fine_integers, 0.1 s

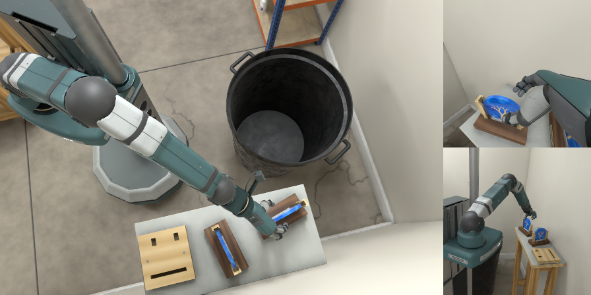R 115 744 1041, -40 39 -83, 68 73 1, 54, tips 15 13 125, 24 82 126, 7 82 125. Base. Camera 223 621 1994, -24 -11 -97, -39 92 -1
11514,74420,104126,-9444,-24003,-2996,5357,1513,1305,12476,2417,8161,12555,673,8164,12537,0,0,0

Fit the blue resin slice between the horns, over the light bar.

11113,70190,107249,-9463,-24001,-2976,5943,1519,1000,12458,2411,8371,12535,667,8381,12519,10,0,4
